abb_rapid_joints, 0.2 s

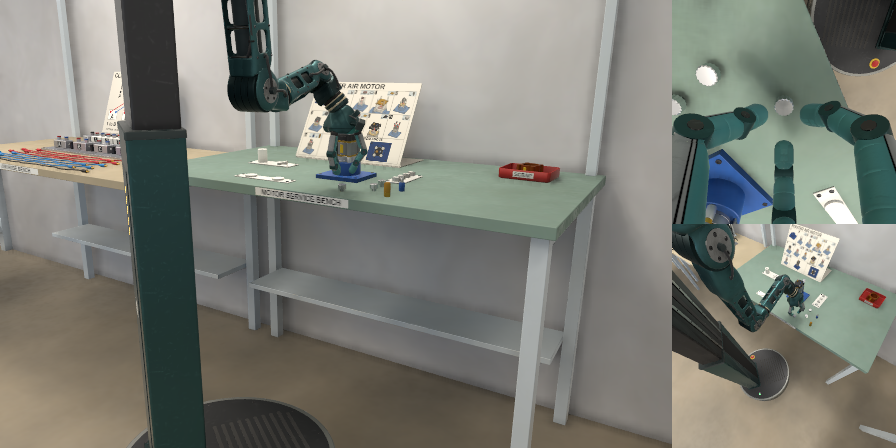R joints -39 -2 105 -36 -84 -118, 367 152 912, 0 0 -100, -91 42 0, 33, tips 0 -25 152, 22 12 152, -22 12 152. Torso joints 826. Base. Camera -227 -1204 1166, 38 89 -26, 92 -39 0
MoveAbsJ [-39.3,-1.6,104.6,-35.6,-84.3,-118.4], vmax, fine, tool0;
g_MoveTo 33.2;
Set_thumb [0.0,-25.0,152.3];
Set_index [21.6,12.4,152.2];
Set_middle [-21.5,12.4,152.4];
Set_torso [826.0];
Set_base [0.0,0.0,0.0];

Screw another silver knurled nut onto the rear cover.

MoveAbsJ [-39.3,-1.7,102.9,-35.7,-82.8,-117.2], vmax, fine, tool0;
g_MoveTo 33.5;
Set_thumb [0.0,-24.8,152.1];
Set_index [21.4,12.3,152.1];
Set_middle [-21.4,12.2,152.1];
